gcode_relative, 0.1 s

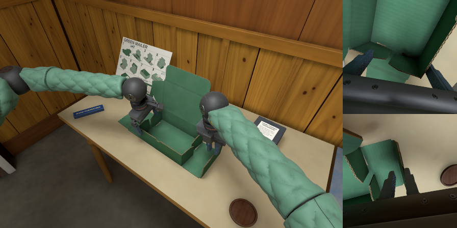R 803 -195 88, 0 -12 -99, -4 -99 12, 20. L 776 111 74, 19 1 -98, -98 -6 -19, 110. Base. Camera 361 -346 697, 57 45 -69, 60 -80 -2

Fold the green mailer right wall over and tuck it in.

T1 G91 G1 X0.2 Y0.0 Z-0.4 A0.0 B0.0 C0.0 S0.0
